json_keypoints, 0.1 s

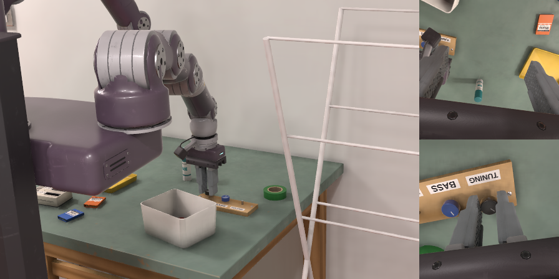R 587 -51 40, 4 0 -100, 11 99 0, 21. L 482 74 265, 0 0 -100, 0 100 0, 94. Camera -908 -838 745, 84 44 -32, 45 -89 -4
{"right": {"points": [582.1, -50.2, 159.4, 584.9, -71.1, 39.5, 589.3, -30.3, 39.5]}, "left": {"points": [482.4, 73.5, 385.3, 482.2, 130.5, 265.3, 482.3, 16.5, 265.2]}}

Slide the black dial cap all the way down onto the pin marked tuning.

{"right": {"points": [581.6, -50.7, 161.6, 585.0, -61.1, 41.6, 587.2, -41.2, 41.7]}, "left": {"points": [482.6, 73.4, 385.2, 482.4, 130.4, 265.2, 482.5, 16.4, 265.2]}}
